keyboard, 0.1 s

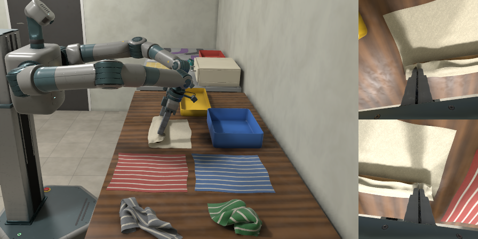R -68 621 1397, -34 94 0, 0 0 -100, 2. L -71 621 1628, -34 94 0, 1 0 -100, 2. Base. Camera 676, 1 37 93, 100 -2 0

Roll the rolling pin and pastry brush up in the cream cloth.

R> x2 L> x2
